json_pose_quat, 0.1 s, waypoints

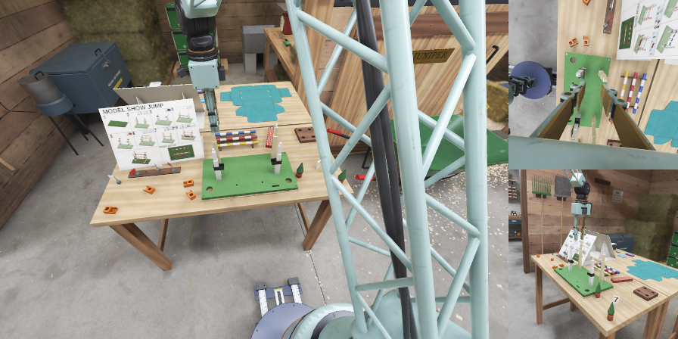R 705 393 295, 0 0 -100, 99 16 0, 41. Base. Camera 58 213 754, 66 2 -75, 4 -100 0
{"arm": {"position": [0.705, 0.393, 0.295], "rotation": [0.000, -0.647, -0.762, 0.001], "gripper": 0.041}, "base": [0.000, 0.000, 0.000]}

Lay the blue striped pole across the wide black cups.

{"arm": {"position": [0.790, 0.384, 0.274], "rotation": [-0.002, -0.648, -0.762, 0.001], "gripper": 0.040}}
